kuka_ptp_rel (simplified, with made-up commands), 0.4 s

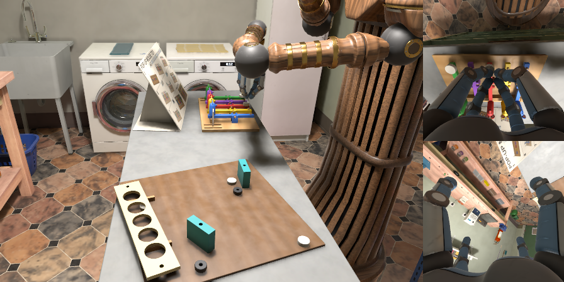R joints -51 115 59 88 -89 -96 -133, 773 -207 615, 57 3 -82, -1 100 3, 195, tips 0 -110 179, 109 0 179, 0 109 179, -109 0 179. L joints -10 82 -88 109 80 -95 64, 364 -262 107, 4 -1 -100, -58 82 -4, 11, tips 0 15 178, 15 0 179, 0 -15 178, -15 0 179. Torso joints 307. Base. Camera 897 1077 611, -23 -85 -46, -97 25 3

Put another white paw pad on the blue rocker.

L: PTP_REL {A1 9.87, A2 0.05, A3 -0.02, A4 8.71, A5 0.75, A6 -0.86, A7 -1.22}
L: GRIP(40.6)
L: SET_thumb({thumb_x 0.0, thumb_y 8.9, thumb_z 0.1})
L: SET_index({index_x 9.5, index_y 0.0, index_z -0.1})
L: SET_middle({middle_x -0.4, middle_y -8.3, middle_z -0.7})
L: SET_ring({ring_x -9.9, ring_y -0.2, ring_z 0.0})
